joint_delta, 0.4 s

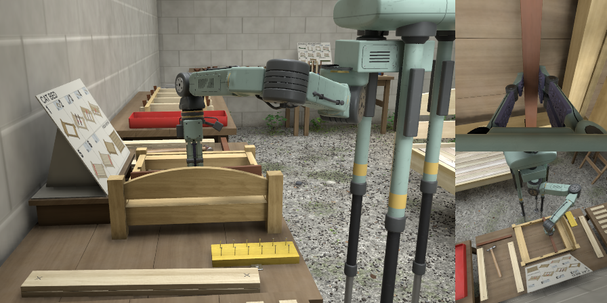R joints -57 105 90 117 -100 -93 -60, 648 22 108, -3 18 -98, 0 98 18, 23. Torso joints 594. Base. Camera 639 1213 489, -7 -96 -26, -100 7 -1

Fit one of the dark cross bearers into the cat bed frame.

R502497504512519510485489 B500500500
